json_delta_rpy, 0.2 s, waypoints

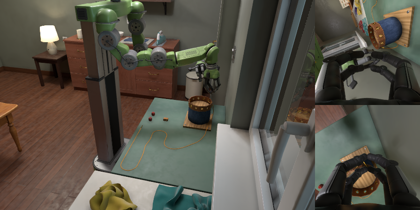R 677 -12 985, 14 0 -99, 93 -34 13, 0, tips 18 -7 145, 18 6 146, -18 7 146, -18 -6 146. L 590 73 1030, 22 -94 -24, 29 30 -91, 13, tips 18 15 131, 18 -15 131, -18 -15 131, -18 15 131. Base. Camera 802 -1394 1638, -29 82 -49, 94 33 0

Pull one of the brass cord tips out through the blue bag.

{"right": {"position": {"x": -0.3, "y": -0.1, "z": -0.8}, "rotation": {"roll": -2.4, "pitch": 0.5, "yaw": 1.6}, "thumb": {"thumb_x": 0.0, "thumb_y": 2.5, "thumb_z": -1.0}, "index": {"index_x": 0.0, "index_y": -4.1, "index_z": -1.2}, "middle": {"middle_x": 0.0, "middle_y": -3.3, "middle_z": -1.1}, "ring": {"ring_x": 0.0, "ring_y": 3.1, "ring_z": -1.4}}, "left": {"position": {"x": 4.7, "y": 1.4, "z": -1.5}, "rotation": {"roll": 0.2, "pitch": 0.0, "yaw": 0.4}, "thumb": {"thumb_x": 0.0, "thumb_y": 0.2, "thumb_z": 0.3}, "index": {"index_x": 0.0, "index_y": -0.2, "index_z": 0.1}, "middle": {"middle_x": 0.0, "middle_y": -0.2, "middle_z": 0.1}, "ring": {"ring_x": 0.0, "ring_y": 0.2, "ring_z": 0.1}}}
